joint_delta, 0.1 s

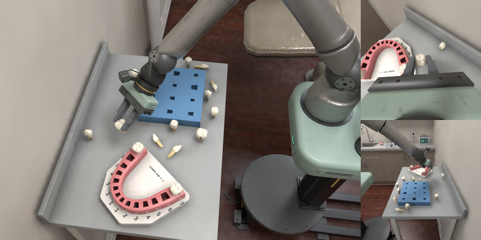R joints 16 39 31 103 -127 -12 -91, 665 185 124, 49 51 -70, 71 -70 -1, 30. Torso joints 540. Base. Camera 428 694 904, 7 -57 -82, -99 -13 0

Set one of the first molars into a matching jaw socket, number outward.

R499510529492477444457496 B500500500
